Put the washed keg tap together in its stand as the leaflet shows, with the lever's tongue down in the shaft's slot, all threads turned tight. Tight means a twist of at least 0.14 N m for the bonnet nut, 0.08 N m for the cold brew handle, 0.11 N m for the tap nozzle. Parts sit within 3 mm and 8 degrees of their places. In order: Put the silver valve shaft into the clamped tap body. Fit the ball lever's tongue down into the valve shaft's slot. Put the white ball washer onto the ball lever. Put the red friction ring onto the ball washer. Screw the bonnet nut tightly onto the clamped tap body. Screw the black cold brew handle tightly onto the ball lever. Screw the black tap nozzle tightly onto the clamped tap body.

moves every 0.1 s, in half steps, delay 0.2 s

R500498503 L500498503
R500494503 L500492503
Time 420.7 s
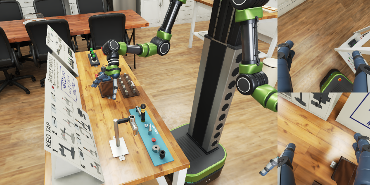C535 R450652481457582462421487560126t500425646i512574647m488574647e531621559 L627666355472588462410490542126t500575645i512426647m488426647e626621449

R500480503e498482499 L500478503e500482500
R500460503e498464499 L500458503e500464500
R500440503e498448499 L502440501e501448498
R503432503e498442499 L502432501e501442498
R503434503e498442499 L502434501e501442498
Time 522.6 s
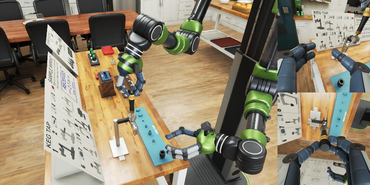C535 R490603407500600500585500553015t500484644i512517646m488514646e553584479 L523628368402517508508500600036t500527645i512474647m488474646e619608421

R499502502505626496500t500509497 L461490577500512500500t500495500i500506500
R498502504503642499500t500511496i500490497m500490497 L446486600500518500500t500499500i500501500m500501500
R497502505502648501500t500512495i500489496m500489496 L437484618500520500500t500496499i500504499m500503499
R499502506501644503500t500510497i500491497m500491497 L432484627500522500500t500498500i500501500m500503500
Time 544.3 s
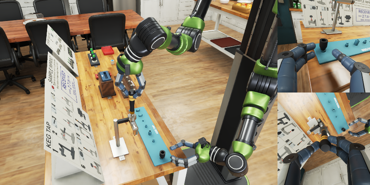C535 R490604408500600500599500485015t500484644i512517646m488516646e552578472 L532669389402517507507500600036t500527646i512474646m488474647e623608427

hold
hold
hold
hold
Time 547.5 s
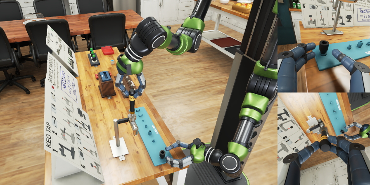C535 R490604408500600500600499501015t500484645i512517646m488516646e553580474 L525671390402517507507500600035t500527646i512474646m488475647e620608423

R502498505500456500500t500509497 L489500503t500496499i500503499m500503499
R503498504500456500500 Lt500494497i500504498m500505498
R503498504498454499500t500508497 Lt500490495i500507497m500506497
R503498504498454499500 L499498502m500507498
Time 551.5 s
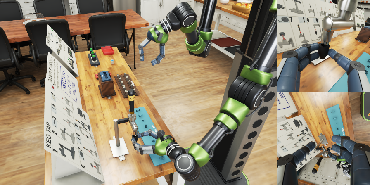C535 R508596459465593488593536504036t500473645i512526646m488525646e583607518 L494656398410513541541495591017t500517645i512482646m488484646e595603404

L505492503i500509497
L504490502
L504490502
L502490501
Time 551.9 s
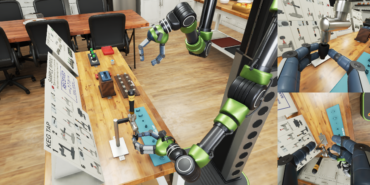C535 R508596459465593488593536504036t500473645i512526646m488525646e583607518 L495655398410509542542498591017t500517645i512482646m488484646e595603403

L502490501
L502490501
L502492501
L504498502
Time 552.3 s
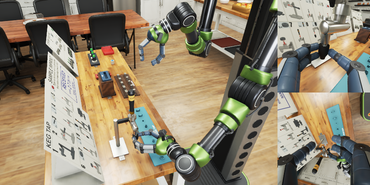C535 R508596459465593488593536504036t500473645i512526646m488525646e583607518 L495654398410509542542498591017t500518645i512482646m488484646e595603404

hold
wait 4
L503496504502488501500t500489496i500511496m500508497
L503496506502472501500t500484494i500515494m500512496
L506494510502452501500t500484493
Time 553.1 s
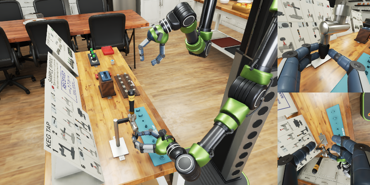C535 R508596459465593488593536504036t500473645i512526646m488525646e583607518 L495654398410509542542498591017t500517645i512482646m488484646e596603404

L505494512500438500500i500515494
L503494515500426500500
L503494515501420503500
L501492514501416503500
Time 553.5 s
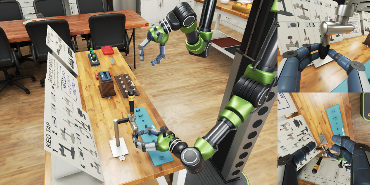C535 R508596459465593488593536504036t500473645i512526646m488525646e583607518 L495654399402509519519498598016t500517644i512483646m488485646e610607416

L501492514501416503500i500516494m500513495
L500492513499422502500
L501494512500432500500
L501496507500454500500
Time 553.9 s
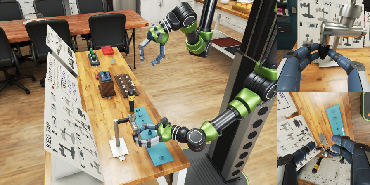C535 R508596459465593488593536504036t500473645i512526646m488525646e583607518 L495654400403509476476497597016t500517644i512483646m488484646e625608425

L502496505
L503496504500490500500
hold
hold
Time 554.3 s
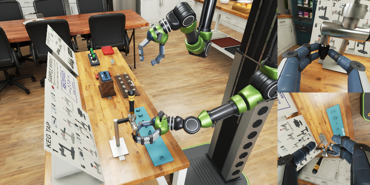C535 R508596459465593488593536504036t500473645i512526646m488525646e583607518 L494654400412509453453497588016t500517644i512483646m488485646e627608424

hold
L504494502500500491500t500488495i500512495m500510496
L505492498502502483500t500496499i500504499m500503499
L515492501502508483500t500501500i500499500m500499500
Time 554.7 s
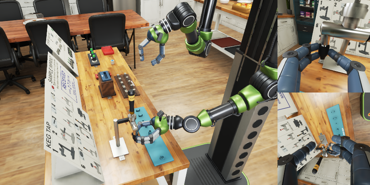C535 R508596459465593488593536504036t500473645i512526646m488525646e583607518 L494654400413510452452497588016t500517644i512483646m488484646e627608424

L525494500501514489500t500502500i500498500m500498500
L531498480501522494500t500503500i500497500m500497500
L527504458502528496500i500497500m500497500
L498504458501530498500
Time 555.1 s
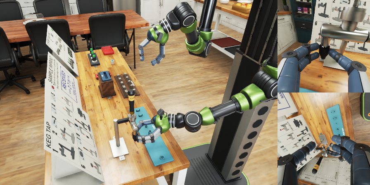C535 R508596459465593488593536504036t500473645i512526646m488525646e583607518 L497653400411516458457500590021t500520645i512481646m488483646e631608426

L467506473501532498500t500498499
L448504495501530498500t500493498
L446504512499530497500t500491498
L472504531499528497500t500490498
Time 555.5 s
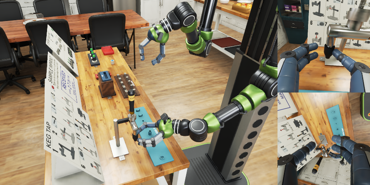C535 R509596460465593488593536504036t500473645i512526646m488525646e583607518 L495653397405516474474500597031t500528645i512479646m488480646e625608425

L505502546500524500500t500492498
L540498544500518500500t500499500m500498500
L559496530t500503501i500499500
L559496500500508500500t500504502
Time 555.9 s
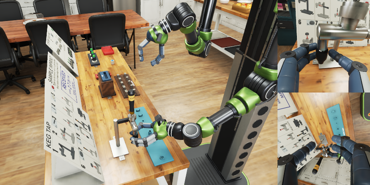C535 R507596458465593489593536504036t500473645i512526646m488525646e582607518 L492654401402517487486500599025t500518643i512476647m488476647e622608424

L546496475i500507498
L519498449t500502501i500508498
L493500437500502500500i500503499
L466500457500502500500t500501500i500501500
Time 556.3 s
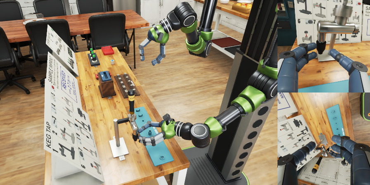C535 R509596459465593488593536504036t500473645i512526646m488525646e583607518 L500653400402517490490500599027t500522645i512478646m488478646e625608426

L448500488t500501500i500499500
L443496513500500500500
L443496526499500502500
L468498539t500494500
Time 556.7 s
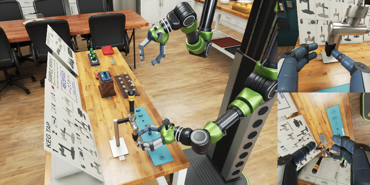C535 R509595459465593488593536504036t500473645i512526646m488525646e583607518 L495653397402517492492500600033t500529646i512478646m488478646e619608422

L505500550500502500500t500495500
L543500543t500499500
L563496527m500499500
L561496496500502500500m500502499
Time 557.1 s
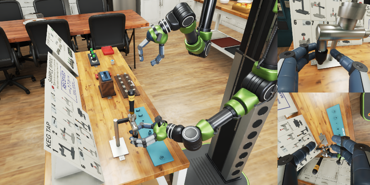C535 R507596458465593489593536504036t500473645i512526646m488525646e582607518 L492653402402517493492500600029t500522646i512476647m488475647e620608423

L546496470500504500500i500507499m500507499
L517496448i500508498m500504499
L490500438i500503500m500501500
L463500460500502500500i500501500
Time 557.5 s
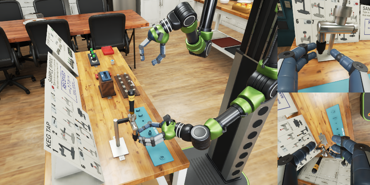C535 R509596459465593488593536504036t500473645i512526646m488525646e583607518 L500653399402517494494500600028t500523645i512477647m488478647e623608425

L448500490i500499500
L444498515i500499500
L446498528497500501500
L474498540t500493499
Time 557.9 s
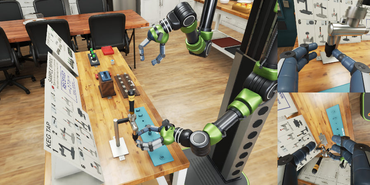C535 R509596459465593488593536504036t500473645i512526646m488525646e583607518 L495653396402517496496499600034t500529646i512478646m488478647e617608421

L509500550500502500500
L543496543500502500500t500499500
L564496525
L557496495500504500500
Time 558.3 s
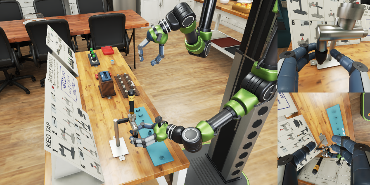C535 R507596458465593488593536504036t500473645i512526646m488525646e582607518 L492653402402517496496500600030t500523645i512476647m488475647e619608422

L544498469i500508498m500507498
L515498447i500509498
L488500437500502500500i500503500m500501500
L463500460500502500500
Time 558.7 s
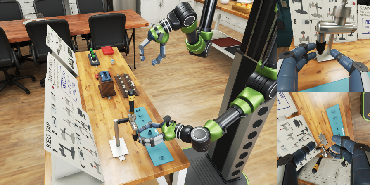C535 R509596459465593488593536504036t500473645i512526646m488525646e583607518 L499653400402517498498500600029t500523645i512477647m488477647e623608425

L447498492i500499500
L445496518i500499500
L446496532499500502500
L471498541t500494500
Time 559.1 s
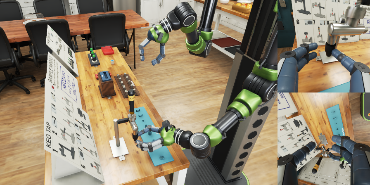C535 R509595459465593488593536504036t500473645i512526646m488525646e583607518 L495653396401517500500500600034t500529646i512478646m488477647e616608421

L510500549500502500500
L546500541t500499500
L565496523500502500500
L558496493
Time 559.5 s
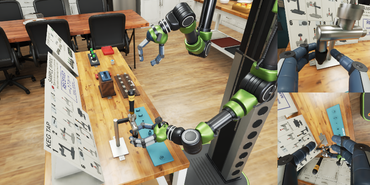C535 R507596458465593488593536504036t500473645i512526646m488525646e582607518 L492653402401517500500500600030t500523646i512476647m488476647e617608422

L540498467500504500500i500507498m500507498
L511498445i500509498
L486500438i500503500m500501500
L462500461500502500500
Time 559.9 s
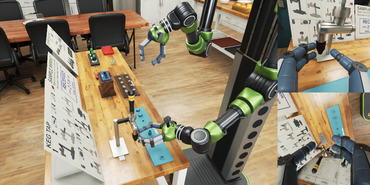C535 R509596459465593488593536504036t500473645i512526646m488525646e583607518 L499653400401517501501500600029t500523646i512476647m488477647e621608424

L448498495500502500500i500499500
L447496519
L448496533497500501500
L476498544t500493499
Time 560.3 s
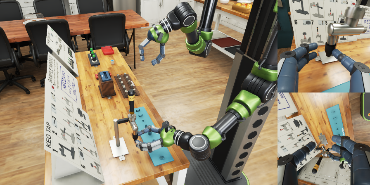C535 R509596459465593488593536504036t500473645i512526646m488525646e583607518 L495653396402517504504499600034t500529646i512478647m488477647e614608419

L512500550500502500500t500495499
L547498539500502500500t500499499
L565496519
L558496490500504500500t500501500
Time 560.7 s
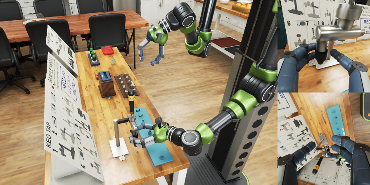C535 R507596458465593488593536504036t500473645i512526646m488525646e582607518 L492653402402517504504500600030t500522645i512475647m488475648e616608421

L540498467i500508499m500507498
L509498446i500509498
L483498439500502500500i500503499m500501499
L461500463500502500500
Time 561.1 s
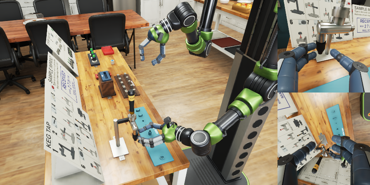C535 R509596459465593488593536504036t500473645i512526646m488525646e583607518 L500653399402517505506500600028t500523645i512478647m488478647e619608422

L448498495i500499500m500499500
L447498522
L449498536498500499500
L476498544t500493500
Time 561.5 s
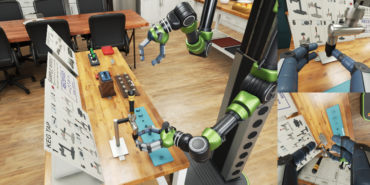C535 R509595459465593488593536504036t500473645i512526646m488525646e583607518 L495653396402517508508499600034t500529646i512478646m488478646e613608418

L512500550500502500500
L548498537t500499500
L566496517
L559496488500502500500t500501500
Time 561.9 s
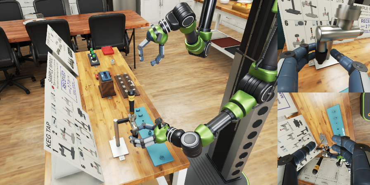C535 R507596458465593488593536504036t500473645i512526646m488525646e582607518 L491653401402518508508500600027t500523646i512478646m488477646e613608419

L540498464500504500500m500507499
L507498445i500508498m500504499
L480498439i500503500m500501500
L458500464500502500500i500501500
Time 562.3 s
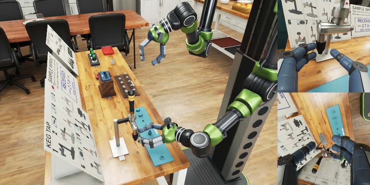C535 R509596459465593488593536504036t500473645i512526646m488525646e583607518 L500652398402517509509500600029t500523646i512477646m488478647e617608421

L447498497i500499500
L454496509i500499500
Lt500495500
Lt500491499
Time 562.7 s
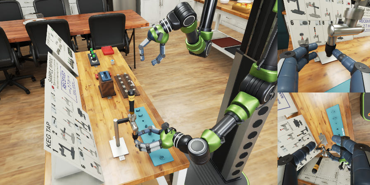C535 R509596459465593488593536504036t500473645i512526646m488525646e583607518 L495652396402517511511499599035t500530646i512478646m488478647e611608417

Lt500491498
L498500499500500500500t500491498
Lt500491498
L505498498t500490498
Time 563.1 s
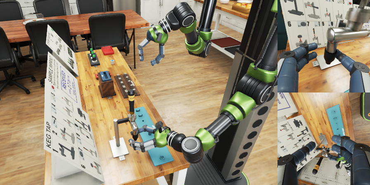C535 R507596459465593488593536504036t500473645i512526646m488525646e582607518 L491653396402517511511500599032t500527646i512478646m488478647e610607416

Lt500490498
L503498499t500490498
L498498512t500490497
L495498527t500490497
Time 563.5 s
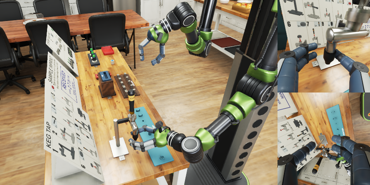C535 R508596459465593488593536504036t500473645i512526646m488525646e583607518 L491652396402517511511500599031t500526646i512478646m488478647e609607416

L509498539500502500500t500491497
L528498545
L550498534t500499500
L562498515499502502500t500505502
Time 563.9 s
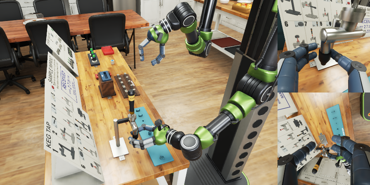C535 R508596458465593488593536504036t500473645i512526646m488525646e583607518 L492652400402517511511500599021t500516643i512478646m488478647e612608418

L552498487500504500500t500507502
L535498464i500508498m500506498
L504498446500504500500i500508498
L481498442i500503500m500501500
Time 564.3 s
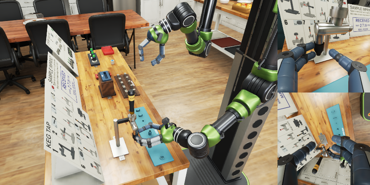C535 R508596459465593488593536504036t500473645i512526646m488525646e583607518 L499652400402517512513500599029t500522645i512476647m488477647e617608421

L459500467i500500501
L448500499500502500500
L449498527i500499500
L451498540497500501500
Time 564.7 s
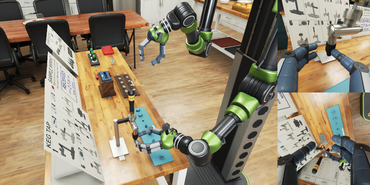C535 R508596459465593488593536504036t500473645i512526646m488525646e583607518 L496653395403517515515499599032t500527645i512478647m488477647e611607416

L480498546t500493500
L516500547
L550498534500502500500t500499500
L566496513t500501500
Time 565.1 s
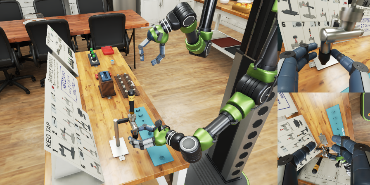C535 R507596459465593488593536504036t500473645i512526646m488525646e582607518 L491653401403517515515500599028t500523646i512477647m488477647e610607417

L556496485
L539498462500504500500i500508498m500507498
L504498446i500509498
L477500442i500503499m500501499
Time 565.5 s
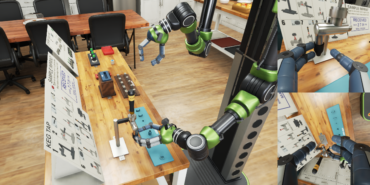C535 R508596459465593488593536504036t500473645i512526646m488525646e583607518 L499652400403517516516500599030t500523646i512475647m488477647e615608420

L456500467500502500500
L446500503i500499500m500499500
L451498528500502500500
L452496542t500498501
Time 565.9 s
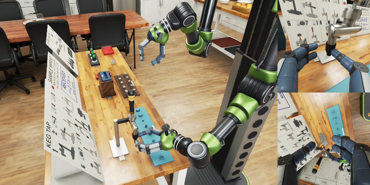C535 R508596459465593488593536504036t500473645i512526646m488525646e583607518 L497653394403517519519499598030t500525645i512478646m488478646e609607415

L470496547
L503500549498500499500
L544502533
L565498510
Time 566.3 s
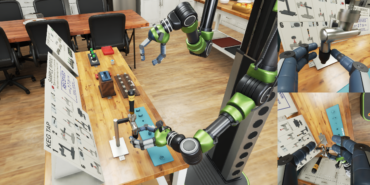C535 R508596459465593488593536504036t500473645i512526646m488525646e583607518 L491653401403517519520500598028t500523646i512478646m488478646e608607415

L560496482501502503500m500502500
L539496464m500506499
L504498468500502500500i500509498m500506499
L473500483t500495500m500505500
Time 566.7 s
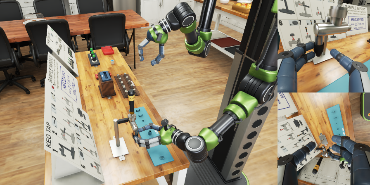C535 R508596459465593488593536504036t500473645i512526646m488525646e583607518 L499652400403517520520500598030t500523646i512475647m488476647e613608418

L462500500i500505500m500506500
L468500508t500495500m500505500
L482498508i500504501m500506500
Lt500499500i500504501m500506500
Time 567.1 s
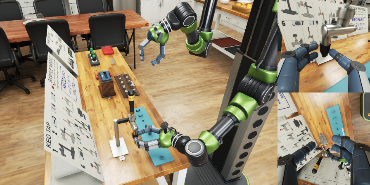C535 R508596459465593488593536504036t500473645i512526646m488525646e583607518 L495653398404518521521500598021t500520646i512481646m488482647e609607415

Li500505500m500505500
Lt500493498i500504499m500503499
Lt500485494i500509496m500509496
Lt500477489i500515493m500515493
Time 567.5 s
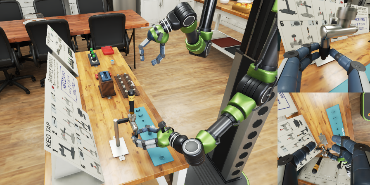C535 R508596459465593488593536504036t500473645i512526646m488525646e583607518 L494653398404518521521500598019t500520646i512483647m488485647e609607415

Lt500476489i500516493m500517493
Lm500517493
hold
hold
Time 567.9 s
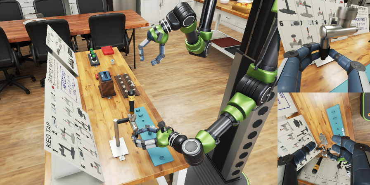C535 R508596459465593488593536504036t500473645i512526646m488525646e583607518 L494653399404518521521500598016t500518645i512484646m488486646e609607415

L502496501499488502500i500516493
L503496504499476502500
L502496505499464502500
L502496505499458502500
L502496505501454503500
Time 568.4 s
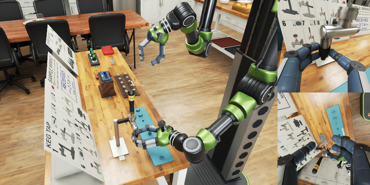C535 R508596459465593488593536504036t500473645i512526646m488525646e583607518 L494653399402518512512500599016t500518645i512484647m488485647e612608418

L502496505502450501500
L502496505502450501500t500480491i500518492
L501496503500452500500t500480492m500519492
L502496501499464502500
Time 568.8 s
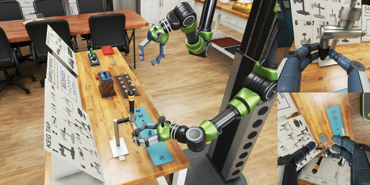C535 R508596459465593488593536504036t500473645i512526646m488525646e583607518 L494653399402517488488500599016t500517644i512483647m488485647e621608424

hold
hold
Li500520491m500520490
L502496496500498500500
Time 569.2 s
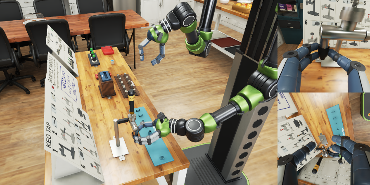C535 R508596459465593488593536504036t500473645i512526646m488525646e583607518 L494653400405517474474500596016t500516644i512482647m488484648e626608425

hold
hold
hold
L502498501500500500500
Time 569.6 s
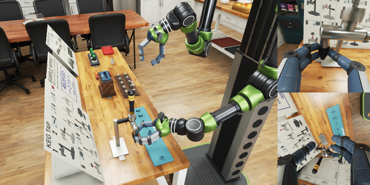C535 R508596459465593488593536504036t500473645i512526646m488525646e583607518 L494653400405518474473500596016t500517644i512483647m488485647e626608425

hold
hold
hold
Lt500481493
hold
hold
hold
L502498501
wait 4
Lt500490497i500511496m500512495
Lt500499500i500501500m500501500
Lt500501500i500499500m500499500
Lt500503500i500498500m500498500
Lt500503500i500497500m500497500
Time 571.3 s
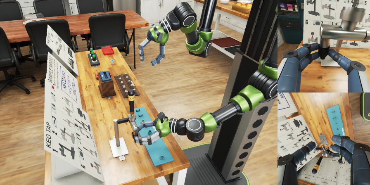C535 R508596459465593488593536504036t500473645i512526646m488525646e583607518 L494653400405518474473500596019t500519645i512481647m488483648e626608425

Lt500503500i500497500m500497500
hold
Lm500496499
Lt500501500i500499499
hold
